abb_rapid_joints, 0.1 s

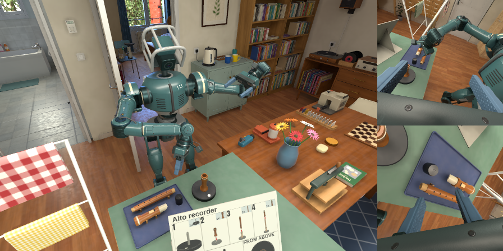R joints 91 19 -95 93 -113 101 21, 516 -101 182, 32 -36 -88, 71 -52 47, 53. L joints 46 70 -1 104 -41 88 -29, 365 277 471, 15 -92 -37, -98 -20 10, 110. Torso joints 409. Base. Camera 1163 -295 908, -77 30 -57, 38 93 -2
T_ROB_R: MoveAbsJ [91.2,18.5,-95.0,92.9,-113.2,100.9,20.7], vmax, fine, tool0;
T_ROB_R: g_MoveTo 53.1;
T_ROB_L: MoveAbsJ [46.3,70.4,-1.3,104.3,-40.7,88.0,-29.2], vmax, fine, tool0;
T_ROB_L: g_MoveTo 110.0;
Set_torso [408.9];
Set_base [0.0,0.0,0.0];

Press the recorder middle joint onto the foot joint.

T_ROB_R: MoveAbsJ [91.3,20.1,-97.3,91.9,-112.0,100.9,10.2], vmax, fine, tool0;
T_ROB_L: MoveAbsJ [46.2,70.4,-1.3,104.3,-40.7,88.0,-29.3], vmax, fine, tool0;
Set_base [0.1,0.0,0.0];
